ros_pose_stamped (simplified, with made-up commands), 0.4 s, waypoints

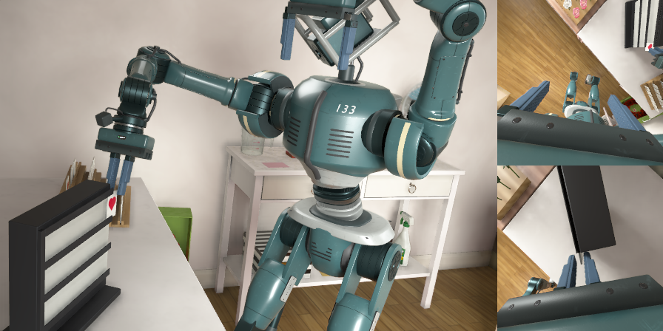R 548 -223 234, 32 13 -94, 40 -91 1, 15. L 399 121 556, 0 0 -100, 0 -100 0, 110. Base. Camera 1288 646 637, -78 -56 -28, -61 79 11
right_pose: {position: {x: 0.5477, y: -0.2234, z: 0.2340}, orientation: {x: -0.964, y: -0.204, z: -0.170, w: 0.032}}
right_gripper: {position: 0.0150}
left_pose: {position: {x: 0.3989, y: 0.1205, z: 0.5559}, orientation: {x: 1.000, y: 0.000, z: 0.000, w: 0.000}}
left_gripper: {position: 0.1100}
base: {forward: 0.0000, left: 0.0000, turn_left: 0.000}

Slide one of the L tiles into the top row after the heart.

right_pose: {position: {x: 0.4821, y: -0.2853, z: 0.2264}, orientation: {x: -0.992, y: -0.034, z: -0.119, w: 0.027}}
left_pose: {position: {x: 0.3987, y: 0.1207, z: 0.5561}, orientation: {x: 1.000, y: 0.000, z: 0.000, w: 0.000}}
base: {forward: -0.0001, left: -0.0001, turn_left: 0.000}
